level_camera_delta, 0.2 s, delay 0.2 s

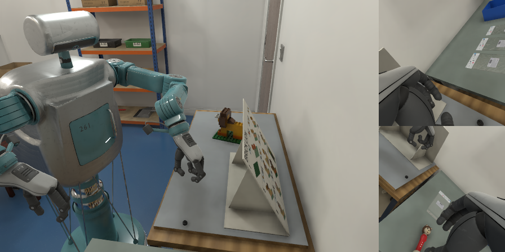R -337 436 422, 0 100 -1, 98 0 -18, 43, tips 15 18 124, 21 76 125, 4 76 126. L -22 488 587, -12 98 -13, -77 -1 64, 15, tips 18 -26 106, 17 -68 108, 6 -44 74. Base. Camera 659, -2 47 88, 100 4 0

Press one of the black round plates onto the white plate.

R500500500500500500501t500500500i500501500m500500500 L497579482500504500501i500500500m500500499 B500500500
